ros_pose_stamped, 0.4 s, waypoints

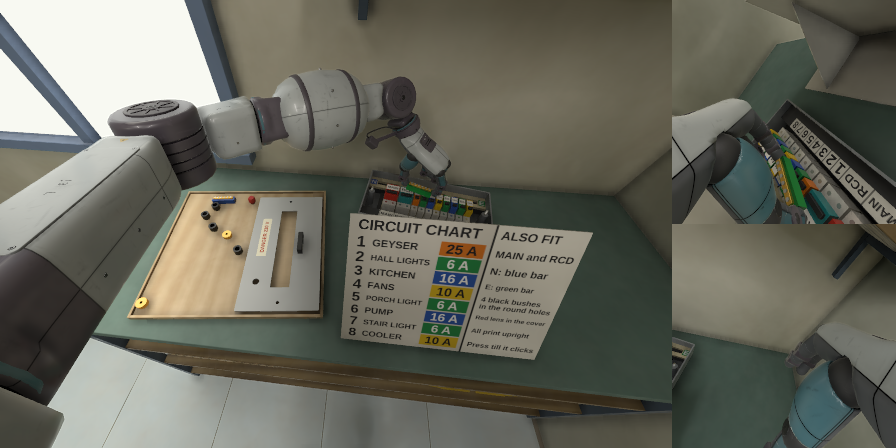R 470 -547 410, 0 0 -100, 87 -49 0, 119, tips 21 -14 152, 30 130 154, 6 130 155. L 733 -205 128, 16 -11 -98, 46 89 -2, 43, tips 21 -14 153, 22 -99 155, 9 -56 78. Base. Head 3 52. Camera 197 4 624, 62 3 -79, 5 -100 0
right_pose: {position: {x: 0.4701, y: -0.5472, z: 0.4097}, orientation: {x: 0.864, y: 0.503, z: -0.001, w: 0.000}}
right_gripper: {position: 0.1190}
right_thumb: {thumb_x: 0.0213, thumb_y: -0.0136, thumb_z: 0.1519}
right_index: {index_x: 0.0299, index_y: 0.1296, index_z: 0.1536}
right_middle: {middle_x: 0.0058, middle_y: 0.1303, middle_z: 0.1545}
left_pose: {position: {x: 0.7327, y: -0.2046, z: 0.1281}, orientation: {x: 0.235, y: 0.967, z: -0.033, w: 0.091}}
left_gripper: {position: 0.0428}
left_thumb: {thumb_x: 0.0215, thumb_y: -0.0142, thumb_z: 0.1532}
left_index: {index_x: 0.0216, index_y: -0.0986, index_z: 0.1547}
left_middle: {middle_x: 0.0090, middle_y: -0.0560, middle_z: 0.0782}
base: {forward: 0.0000, left: 0.0000, turn_left: 0.000}
head: {pan: 0.051, tilt: 0.903}

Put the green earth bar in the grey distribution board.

right_pose: {position: {x: 0.4701, y: -0.5473, z: 0.4093}, orientation: {x: 0.864, y: 0.503, z: 0.000, w: 0.001}}
right_thumb: {thumb_x: 0.0212, thumb_y: -0.0135, thumb_z: 0.1519}
right_index: {index_x: 0.0300, index_y: 0.1295, index_z: 0.1536}
left_pose: {position: {x: 0.7713, y: -0.3499, z: 0.1024}, orientation: {x: 0.139, y: 0.985, z: -0.023, w: 0.103}}
left_gripper: {position: 0.0275}
left_thumb: {thumb_x: 0.0224, thumb_y: -0.0317, thumb_z: 0.1514}
left_index: {index_x: 0.0235, index_y: -0.0818, index_z: 0.1526}
left_middle: {middle_x: 0.0090, middle_y: -0.0556, middle_z: 0.0789}
base: {forward: 0.0000, left: 0.0001, turn_left: 0.000}
